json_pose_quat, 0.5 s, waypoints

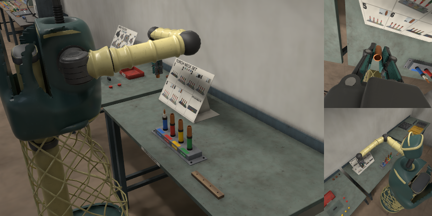R 602 234 241, 1 1 -100, 8 -100 0, 21. Base. Camera -104 -1698 957, 32 85 -43, 93 -37 -5
{"arm": {"position": [0.602, 0.234, 0.241], "rotation": [0.002, -0.999, -0.042, -0.005], "gripper": 0.021}, "base": [0.000, 0.000, 0.000]}

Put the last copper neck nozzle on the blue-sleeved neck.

{"arm": {"position": [0.543, 0.040, 0.241], "rotation": [0.001, -1.000, -0.025, -0.001], "gripper": 0.012}}
